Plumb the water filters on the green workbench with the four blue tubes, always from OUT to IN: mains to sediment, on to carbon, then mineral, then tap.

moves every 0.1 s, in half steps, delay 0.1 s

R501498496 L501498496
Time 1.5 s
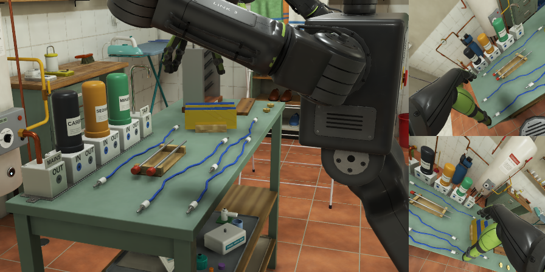C518 R518535600500600500408500540096t515488623i521606624m504606625r487607622l472604602e596532615 L494544510500600501591500460096t515512623i521394624m504394625r487393622l472396602e475504435

Lm500502500
Li498500500m500519499r500511501l500502501
Li496500500m500544485r500542494l502524507
Li495500500m502554462r502563467l506554496
Lm502539457r503549448l507560468
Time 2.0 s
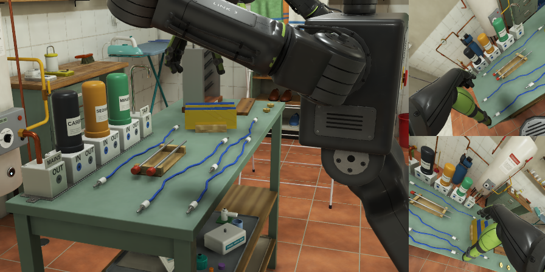C518 R518535600500600499408501540096t515488623i521606624m504606625r487607622l472604602e596532615 L494544510500600501591500460085t515512623i518395624m504429616r487425619l473412608e475504435

Li498500500m502516470l505537455
Ll501510466
Lm500501494l500500486
Lm500500496r500500498l500498495
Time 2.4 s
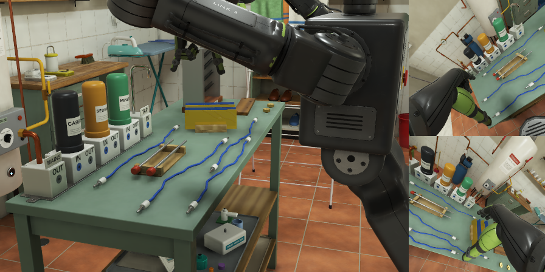C518 R518535600500600499408501540096t515488623i521606624m504606625r487607622l472604602e596532615 L494544510500600501591500460072t515512623i515395624m506456578r490460571l479462564e475504435

Rm500498500 Lm500500497r500500496l500499497
Ri498500500m500481499r500489501l500498501
Ri496500500m500456485r500458494l502476507
Ri495500500m502446462r502437467l506446496
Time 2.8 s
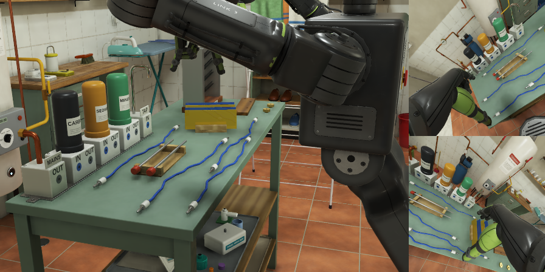C518 R518535600500600499408501540096t515488623i520606624m504593625r487598622l472602604e596532615 L494544510500600500591500460072t515512623i515394624m506456575r490460567l478461560e475504435

Rm502460457r503451448l507440468
Ri498500500m502484470l505463455
Rl501490466
Rm500499494l500500486
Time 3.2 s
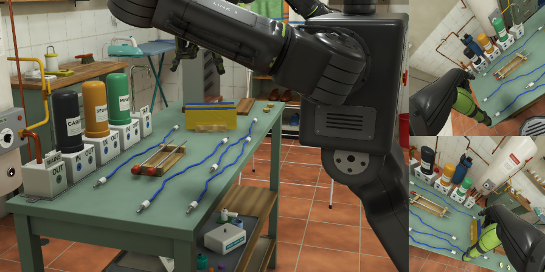C518 R518535600500600499408501540071t515488623i516605624m506544580r490540572l479537570e596532615 L494544510500600500591500460072t515512623i515394624m506456574r490460567l478461560e475504435

Rm500500496r500500498l500502495
Rm500500497r500501496l500501497
R501502496496502499500
R497512493492504499500r500500498
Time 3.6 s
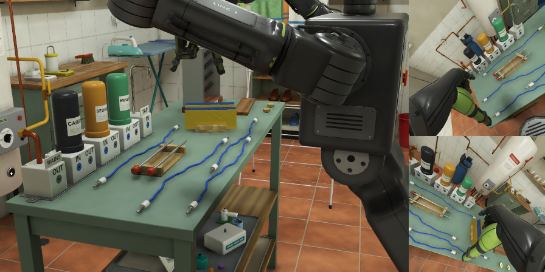C518 R518535600500600499408501540072t515488623i515606624m506544575r490540568l478539560e596532615 L494544510500600500591500460072t515512623i515394624m506456574r490460567l478461560e475504435

R494522489486506498500r500500499
R491532484478508496500
R489542482472512495500
R488548477467516494500e510508502
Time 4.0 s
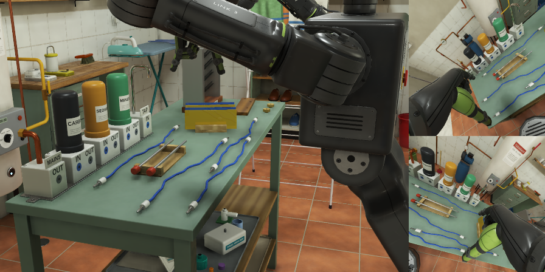C518 R516541597502599486411509544072t515488623i515606624m506544575r490540566l478539560e597534615 L494544510500600501591500460072t515512623i515394624m506456574r490460567l478461560e475504435

R487554471461522493500e512506500
R486556465455524492500e512508500
R482556456447528490500e510512500
R476548443438530493500e506512499
